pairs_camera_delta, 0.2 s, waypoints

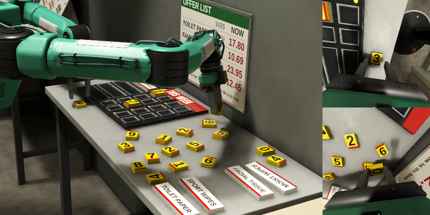R 173 -1 1685, 18 94 29, 38 -34 86, 43. L -287 -47 1883, -2 93 37, -90 15 -42, 49. Base. Camera 695, 2 -93 -37

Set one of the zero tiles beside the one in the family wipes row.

R: position x=-35 y=-20 z=+50 rotation rx=-0.1 ry=+7.7 rz=+3.6 grip=-9 | L: position x=+0 y=+0 z=+0 rotation rx=+0.0 ry=+0.0 rz=+0.1 | base forward=+0 left=+0 turn_left=+0.0
